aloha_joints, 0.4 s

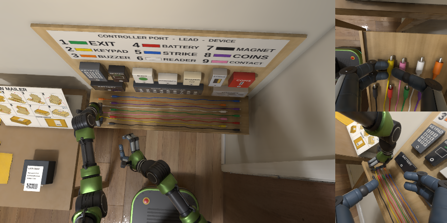R joints -39 -1 102 33 -59 19, 498 190 171, 75 63 -21, 57 -45 69, 48, tips 0 -33 129, 12 32 131, -12 32 131. L joints 15 18 71 15 -51 156, 631 351 4, 0 1 -100, 100 -5 0, 4, tips 0 9 128, 12 -13 131, -12 -11 131. Torso joints 691. Base. Camera 394 -37 1268, 22 3 -98, 5 -100 -2
[0.269, 0.322, 1.237, 0.257, -0.898, 2.727, 0.03, 0.000, 0.009, 0.128, 0.012, -0.013, 0.131, -0.012, -0.011, 0.131, -0.688, -0.016, 1.782, 0.573, -1.021, 0.325, 0.38, 0.000, -0.033, 0.129, 0.012, 0.032, 0.131, -0.012, 0.032, 0.131, 0.691, 0.000, 0.000, 0.000]

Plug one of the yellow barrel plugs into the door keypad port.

[0.263, 0.311, 1.329, 0.228, -0.971, 2.780, 0.18, 0.000, 0.019, 0.129, 0.012, -0.021, 0.131, -0.012, -0.020, 0.131, -0.690, -0.018, 1.786, 0.571, -1.021, 0.327, 0.38, 0.000, -0.033, 0.129, 0.012, 0.032, 0.131, -0.012, 0.032, 0.131, 0.691, 0.000, 0.000, 0.000]
